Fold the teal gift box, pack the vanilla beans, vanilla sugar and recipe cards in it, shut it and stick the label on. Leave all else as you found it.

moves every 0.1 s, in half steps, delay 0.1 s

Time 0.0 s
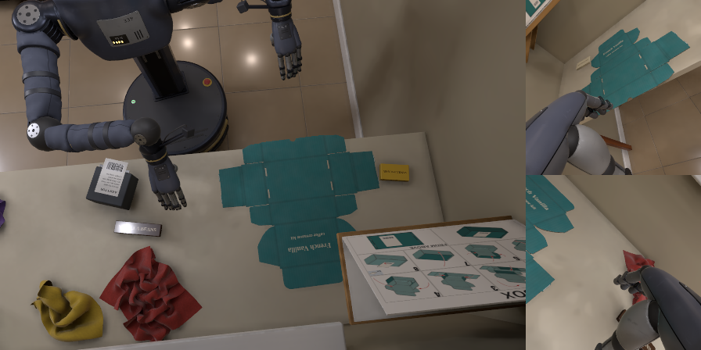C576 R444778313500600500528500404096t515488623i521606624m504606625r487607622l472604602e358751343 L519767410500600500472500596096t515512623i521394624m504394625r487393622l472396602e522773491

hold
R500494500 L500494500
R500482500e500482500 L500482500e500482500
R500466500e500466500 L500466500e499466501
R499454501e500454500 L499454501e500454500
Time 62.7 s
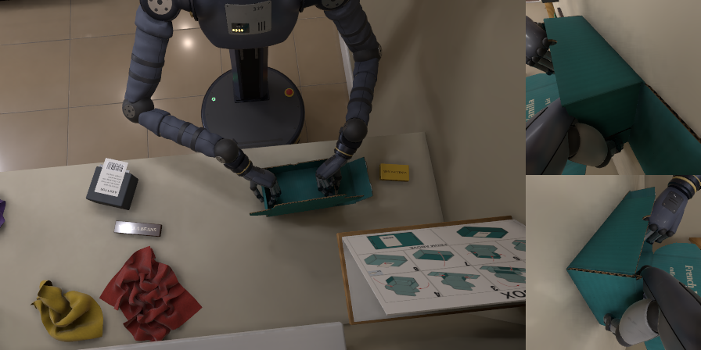C576 R508810309506571430599503512011t514539622i522566626m504564625r488562621l473561609e411777374 L563812315524557421597486520000t514462624i524449626m507449624r490457556l478458551e594792430

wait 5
Rt508523489i498479492m501489495
hold
hold
hold
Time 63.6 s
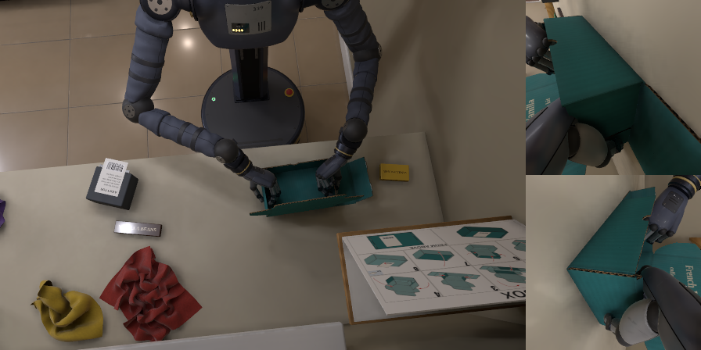C576 R508810309506571430599503512011t514539622i520565625m504564625r488562621l473561609e411777374 L563812315524557421597486520000t514462624i524449626m507449624r490457556l478458551e594792430

hold
R496504496
R494506495t509523490
R493506496
R493506496
hold
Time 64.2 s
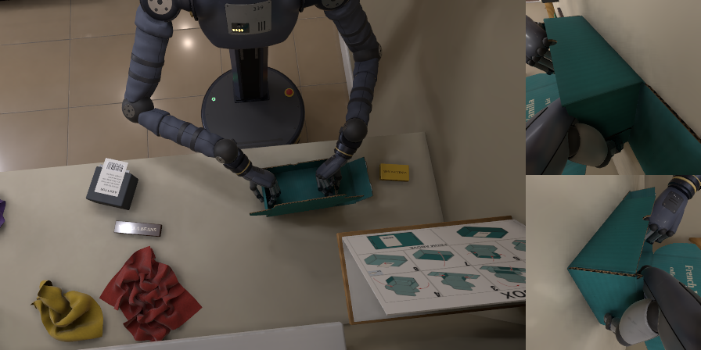C576 R508810309507571430599503512010t514540622i520565625m504564625r488562621l473561609e410777374 L563812315524557421597486520000t514462624i524449626m507449624r490457556l478458551e594792430

hold
R496506496
R498506496
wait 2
R501504496503502500500
R504504496507502501500t510519492i500481493
R507506495517500502500t510517493i500483494m500490496
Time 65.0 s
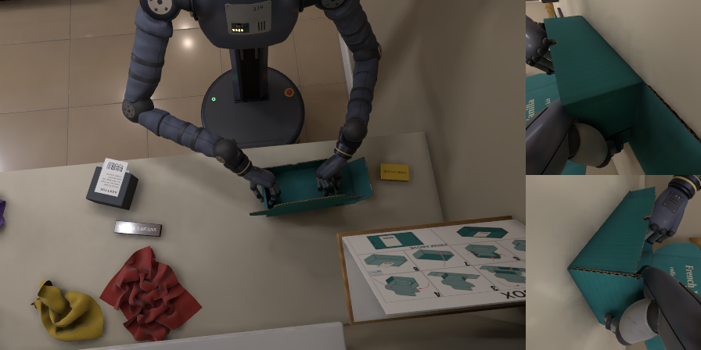C576 R508810309506572431599503512010t514539622i520565625m504564625r488562621l473561609e411776373 L563812315524557421597486520000t514462624i524449626m507449624r490457556l478458551e594792430

R508508497521500503500t510516494i500484495m500491496r500497499
R507512495524502503500t509515494i500486496m500493497
R505518494524502503500t508516494i500488496r500499500
R504518496520500502500t507515495i500490497m500496499r500500501 L504522504
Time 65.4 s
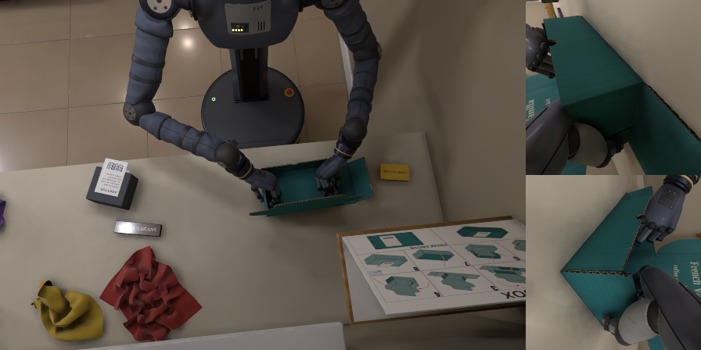C576 R509811309504581441599503512010t517536623i520562625m504561623r488560620l473561609e414773368 L563812315524557421597486520000t514462624i524449626m507449624r490457556l478458551e594792430

R504518498514500502500t506519492i500490496
R503518500510500501500t506526488i500487495m500495499r500498500
R500518500t506528487i500486495r500497499
R499516499m501494498l499499500
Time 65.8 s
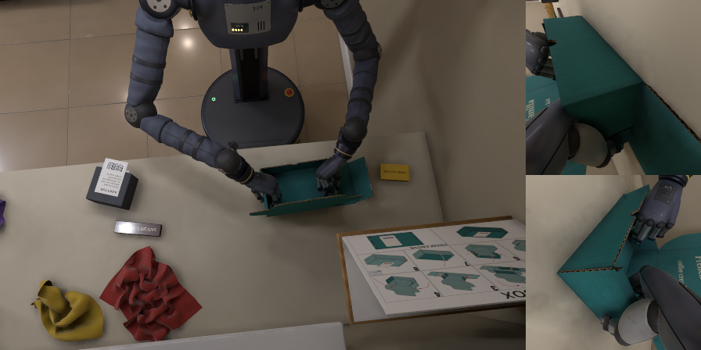C576 R508811309504585448599503512007t517538622i521559624m504559623r487560621l473561609e415772367 L563812315524557421597486520000t514462624i524449626m507449624r490457556l478458551e594792430

R499516501r501497499
R500514500t506524489r501496499
R499514501i499487495m500494498l500499500 L503522503
hold
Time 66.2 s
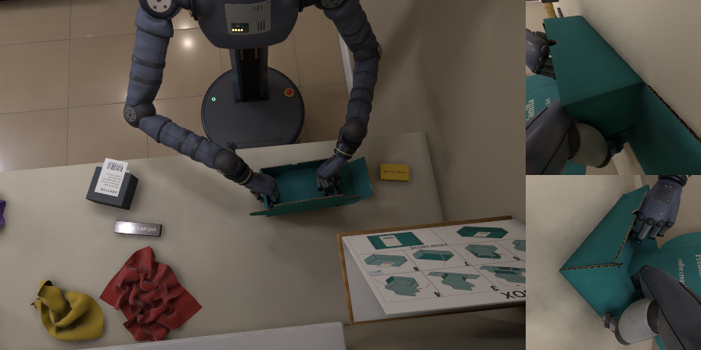C576 R508812309504585448599503513004t517540622i521559624m504559623r488560621l472560609e414772367 L563812315524557421597486520000t514462624i524449626m507449624r490457556l478458551e594792430

hold
R500514500
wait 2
R500516503492502500500t505518492i500489496m500495498
R500518503480502498500t505516494i500490497m500496499
R499522504474500498500t504513495i500491497
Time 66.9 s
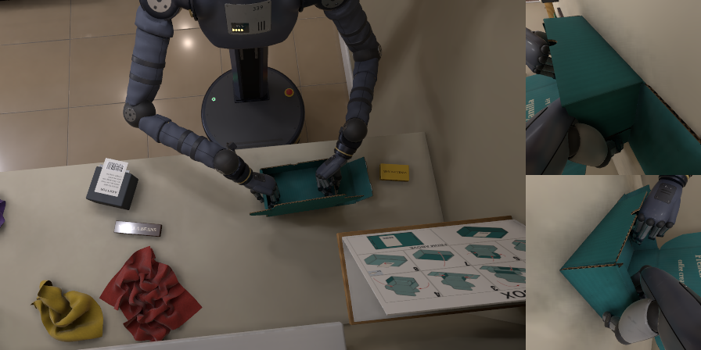C576 R508812309504582443599503512004t516540622i520559624m504559623r488560622l472560609e413773369 L563812315524557421597486520000t514462624i524449626m507449624r490457556l478458551e594792430

R500528503474500498500t505512496i500492498
R499534501480502498500t505512496i500493498m501496499
R499536501490502499500t505512496i500494498m501497499
R497540500496500502500t501516494i500492498r500498499l500498500
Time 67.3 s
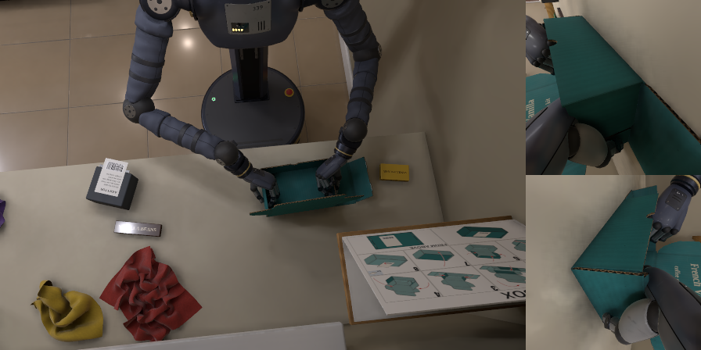C576 R508812309506572431599502511005t516539623i520558624m504559624r488559621l472560609e412777374 L563812315525557421597486520000t514462624i524449626m507449624r490457556l478458551e594792430

R497544500t501516494
R496544499m500497500
R496542499
Rt503515494l501498500
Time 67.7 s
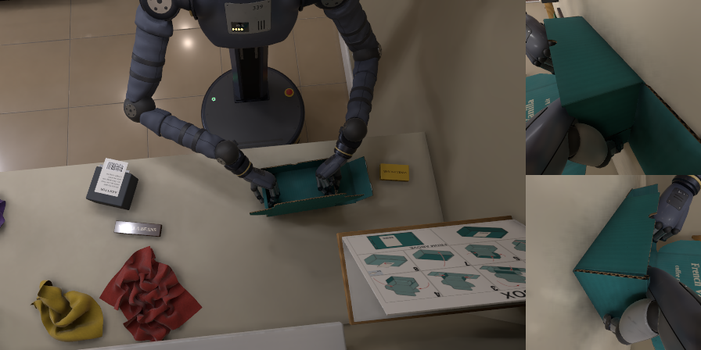C576 R508813309506573431599502511005t514538623i520557625m504559624r488559621l472558609e412777374 L563812315525557421597486520000t514462624i524449626m507449624r490457556l478458551e594792430

Ri500493497r500499500
R496532499
R496522499
R496514499
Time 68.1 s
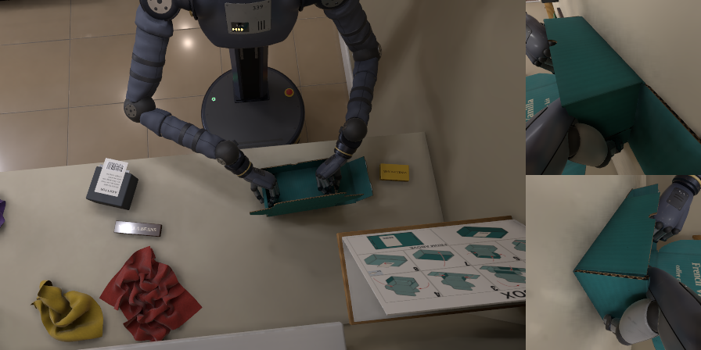C576 R508813309506573432599503511005t513538622i521558624m504559624r488559621l472558610e412777374 L563812315525557422597486520000t514462624i524449626m507449624r490457556l478458551e594792430

R496506499
R497506497
hold
hold
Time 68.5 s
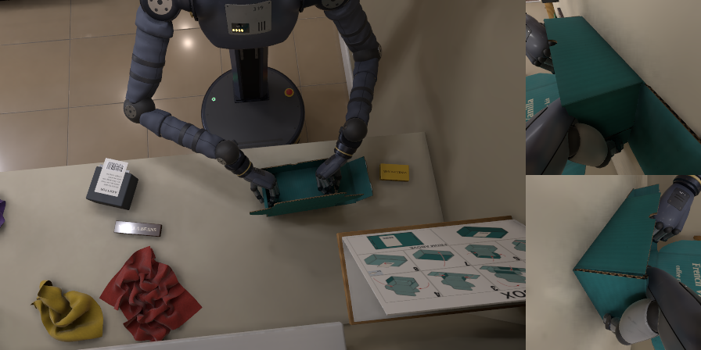C576 R508813309505572431599503511005t514539622i521558624m504559625r488559622l473558610e411777374 L563812315525557422597486520000t514462624i524449626m507449624r490457556l478458551e594792430

L504512501t504475489i497513494m498510494
L504504501t501491497i499504498m499503498
Rt502515495i500491497m500496498r500497499l499498499 L503496500t500501500i499499500m500499500
L501488501t500502500i499498500m500498500
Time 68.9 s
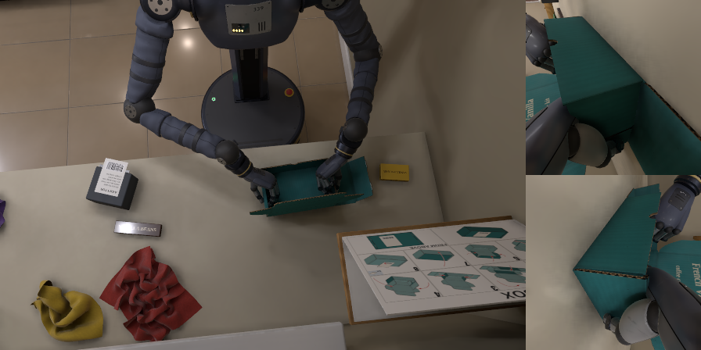C576 R508813309505572431599503511005t515539622i521558624m504559625r488559622l473558610e411777374 L563811315525557422597486520000t514463624i524448626m507448624r490457556l478458551e595792431

L501466499497500500500t499503500i499497500m500497500
Rl500499500 L501446499t500503500i500496500m500496500
L500432497t500511500i500487500m500487501r500502503l500501504e509490481
L501426499t501508500i500487500m500487501r500501503l500501503e510490477
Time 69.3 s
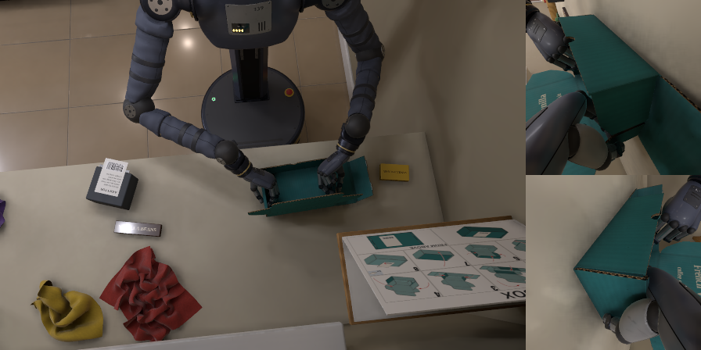C576 R508813309506572431599503511005t515539623i521558625m504559624r487559621l472558609e411777374 L563801315525556421597486520011t514468624i524442626m507442624r490457557l478459552e597790428

L517422502r500502507l501502506e522480479
L534426504i500496500m499496500r500500504l500501503e533474484
L526454502m499499500r500500503l500500503
Lr500500502l500500502
